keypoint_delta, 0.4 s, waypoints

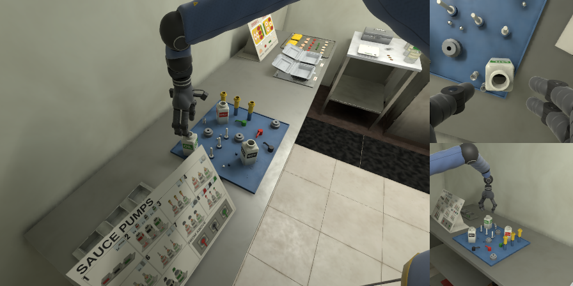R -104 546 597, 1 100 0, -24 0 -97, 72, tips 0 -48 176, 15 46 178, -15 46 178. Base. Camera 729, 0 74 67, 100 -1 0

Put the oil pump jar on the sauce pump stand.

R500510503501500506499501497t500500500i500500500m500500500 B500500500
